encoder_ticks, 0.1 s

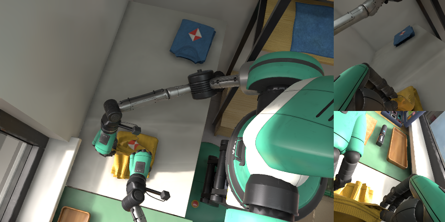R joints 42 7 -41 69 54 -72 -42, 507 39 131, -2 -3 -100, 25 97 -3, 0, tips 17 37 125, 25 52 126, 5 51 126, -12 47 122, -28 49 109. L joints 40 53 -70 108 103 -35 -59, 362 39 134, 4 -33 -94, -12 94 -33, 0, tips 14 -36 124, 21 -51 126, 3 -45 125, -12 -47 121, -27 -49 109. Torso joints 447. Base. Camera 247 195 1199, 8 -32 -94, -97 -24 0
2521,2125,1578,2832,2663,1232,1568,0,17,37,125,25,52,126,5,51,126,-12,47,122,-28,49,109,2500,2655,1254,3272,3217,1645,1381,0,14,-36,124,21,-51,126,3,-45,125,-12,-47,121,-27,-49,109,447,0,0,2048

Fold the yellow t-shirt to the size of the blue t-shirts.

2524,2092,1561,2788,2641,1263,1573,0,19,69,109,20,37,118,5,40,121,-12,48,122,-28,49,109,2449,2670,1288,3243,3295,1634,1264,0,19,-66,111,19,-31,116,5,-38,121,-12,-47,121,-27,-49,109,447,0,0,2048
